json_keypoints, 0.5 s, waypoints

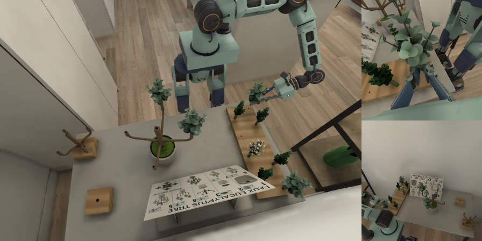R 289 215 105, -8 -85 -51, -100 9 0, 11. Base. Camera 756 -263 843, -51 8 -86, 21 98 -3
{"arm": {"points": [298.1, 317.8, 166.2, 304.5, 213.8, 104.6, 273.4, 216.6, 104.5]}, "base": [0.0, 0.0, 0.000]}

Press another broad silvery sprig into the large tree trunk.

{"arm": {"points": [360.9, 202.0, 329.6, 332.1, 101.7, 269.4, 313.5, 109.1, 269.4]}, "base": [-0.2, 0.1, 0.000]}
